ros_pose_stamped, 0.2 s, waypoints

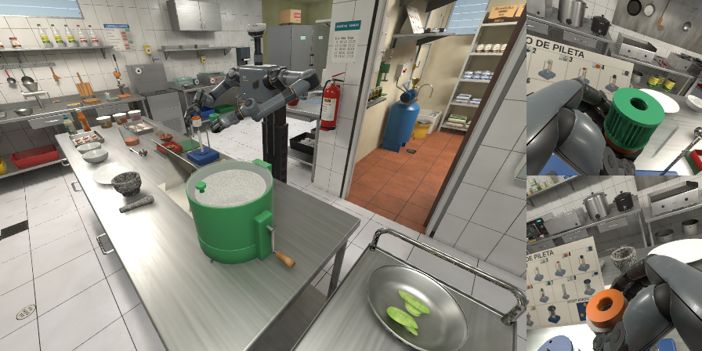R 580 -29 262, 17 80 -57, 98 -20 0, 49, tips 17 14 124, 27 80 125, 6 79 124, -13 42 57. L 585 201 273, 15 -80 -58, -98 -18 0, 49, tips 17 -13 123, 26 -79 125, 6 -77 125, -14 -43 56. Base. Camera 1233 1224 656, -60 -61 -51, -70 71 -3
right_pose: {position: {x: 0.5805, y: -0.0290, z: 0.2621}, orientation: {x: -0.689, y: -0.559, z: -0.358, w: 0.293}}
right_gripper: {position: 0.0494}
right_thumb: {thumb_x: 0.0173, thumb_y: 0.0135, thumb_z: 0.1238}
right_index: {index_x: 0.0265, index_y: 0.0796, index_z: 0.1247}
right_middle: {middle_x: 0.0056, middle_y: 0.0792, middle_z: 0.1244}
right_ring: {ring_x: -0.0135, ring_y: 0.0418, ring_z: 0.0568}
left_pose: {position: {x: 0.5851, y: 0.2008, z: 0.2734}, orientation: {x: 0.683, y: -0.567, z: 0.353, w: 0.295}}
left_gripper: {position: 0.0490}
left_thumb: {thumb_x: 0.0165, thumb_y: -0.0126, thumb_z: 0.1234}
left_index: {index_x: 0.0264, index_y: -0.0786, index_z: 0.1246}
left_middle: {middle_x: 0.0056, middle_y: -0.0775, middle_z: 0.1249}
left_ring: {ring_x: -0.0136, ring_y: -0.0432, ring_z: 0.0561}
base: {forward: 0.0000, left: 0.0000, turn_left: 0.000}

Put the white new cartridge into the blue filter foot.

right_pose: {position: {x: 0.5798, y: -0.0301, z: 0.2402}, orientation: {x: -0.689, y: -0.558, z: -0.358, w: 0.293}}
right_gripper: {position: 0.0344}
right_thumb: {thumb_x: 0.0194, thumb_y: 0.0356, thumb_z: 0.1205}
right_index: {index_x: 0.0256, index_y: 0.0690, index_z: 0.1235}
right_middle: {middle_x: 0.0056, middle_y: 0.0675, middle_z: 0.1216}
right_ring: {ring_x: -0.0132, ring_y: 0.0410, ring_z: 0.0573}
left_pose: {position: {x: 0.5847, y: 0.2006, z: 0.2740}, orientation: {x: 0.683, y: -0.567, z: 0.353, w: 0.295}}
left_gripper: {position: 0.0340}
left_thumb: {thumb_x: 0.0186, thumb_y: -0.0336, thumb_z: 0.1204}
left_index: {index_x: 0.0274, index_y: -0.0681, index_z: 0.1232}
left_middle: {middle_x: 0.0046, middle_y: -0.0674, middle_z: 0.1228}
left_ring: {ring_x: -0.0134, ring_y: -0.0428, ring_z: 0.0565}
